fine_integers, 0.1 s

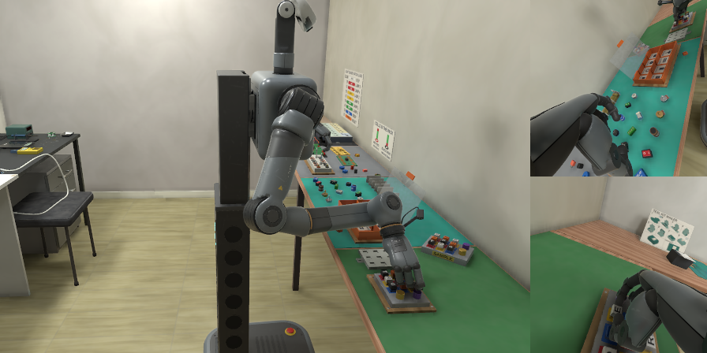R 337 -425 33, 26 -10 -96, -22 -98 5, 4, tips 17 31 107, 25 58 109, 6 45 65, -13 42 58. L 300 398 171, 1 0 -100, -79 61 -1, 27, tips 17 -17 107, 27 -76 109, 6 -44 75, -13 -40 67. Base. Camera -184 -1232 644, 14 93 -34, 99 -14 2
33702,-42481,3276,30199,-3191,4180,428,1724,3050,10728,2494,5800,10887,560,4455,6506,-1345,4195,5785,30030,39830,17103,-13862,28096,-71,2684,1739,-1652,10747,2662,-7584,10930,560,-4389,7463,-1311,-4037,6675,0,0,0

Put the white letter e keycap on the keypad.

33759,-42545,3254,30237,-3206,4143,526,1723,2954,10721,2494,5900,10887,560,4477,6569,-1334,4199,5777,30077,39772,17128,-13862,28097,-56,2663,1744,-1630,10746,2658,-7590,10925,560,-4390,7474,-1330,-4033,6630,1,-2,0
